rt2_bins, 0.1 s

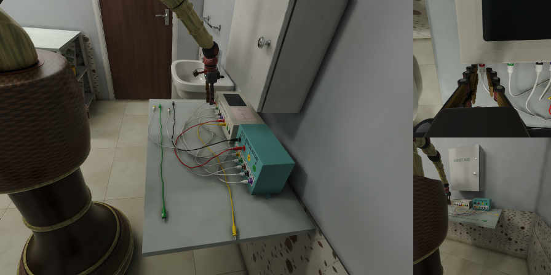R 821 118 65, 12 -4 -99, -32 -95 0, 19. Base. Camera 207 -769 604, 46 66 -60, 86 -50 11

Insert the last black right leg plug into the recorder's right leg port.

0 125 129 136 128 128 130 218 128 128 128
